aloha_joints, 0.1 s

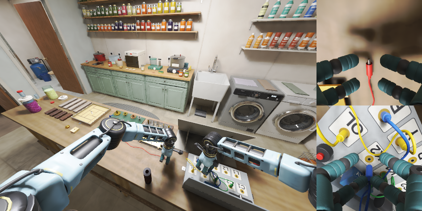R joints 78 27 -107 80 -96 74 -81, 477 -141 93, -10 -9 -99, 74 -68 -1, 27, tips 19 -22 131, 19 22 131, -19 9 127, -19 -10 128. L joints 74 14 -113 64 -94 59 -133, 508 84 35, 0 0 -100, -99 12 0, 24, tips 19 20 109, 19 -20 109, -19 -20 109, -19 20 109. Torso joints 873. Base. Camera 139 26 729, 77 25 -59, 30 -95 0
[1.285, 0.243, -1.970, 1.109, -1.636, 1.031, -2.319, 0.21, 0.019, 0.020, 0.109, 0.019, -0.020, 0.109, -0.019, -0.020, 0.109, -0.019, 0.020, 0.109, 1.356, 0.470, -1.863, 1.402, -1.680, 1.290, -1.418, 0.24, 0.019, -0.022, 0.131, 0.019, 0.022, 0.131, -0.019, 0.009, 0.127, -0.019, -0.010, 0.128, 0.873, 0.000, 0.000, 0.000]

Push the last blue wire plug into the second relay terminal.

[1.286, 0.243, -1.970, 1.109, -1.635, 1.031, -2.319, 0.21, 0.019, 0.020, 0.109, 0.019, -0.020, 0.109, -0.019, -0.020, 0.109, -0.019, 0.020, 0.109, 1.356, 0.463, -1.862, 1.397, -1.679, 1.291, -1.417, 0.24, 0.019, -0.022, 0.131, 0.019, 0.022, 0.131, -0.019, 0.001, 0.124, -0.019, -0.002, 0.124, 0.873, 0.000, 0.000, 0.000]
